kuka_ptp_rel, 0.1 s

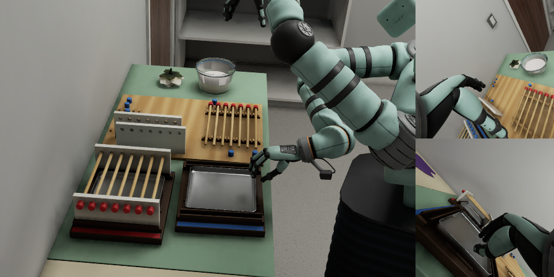R joints 105 -2 -86 101 61 -118 145, 377 233 81, 46 19 -87, 80 34 50, 15, tips 13 26 105, 17 53 105, 4 53 106. L joints 131 35 -71 73 123 -114 103, 538 -28 365, 0 1 -100, -100 2 0, 81, tips 13 10 103, 20 -88 105, 5 -89 105. Torso joints 195. Base. Camera 76 1297 890, 32 -78 -54, -91 -41 4

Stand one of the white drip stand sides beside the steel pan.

R: PTP_REL {A1 -0.99, A2 2.32, A3 -0.23, A4 3.67, A5 0.42, A6 -1.99, A7 1.34}
R: GRIP(14.6)
L: PTP_REL {A1 -2.22, A2 0.91, A3 0.94, A4 1.40, A5 -2.71, A6 1.63, A7 -3.57}
L: GRIP(65.0)
L: SET_thumb({thumb_x 0.0, thumb_y -4.1, thumb_z 0.1})
L: SET_index({index_x 0.0, index_y 4.1, index_z 0.3})
L: SET_middle({middle_x 0.0, middle_y 4.4, middle_z 0.0})
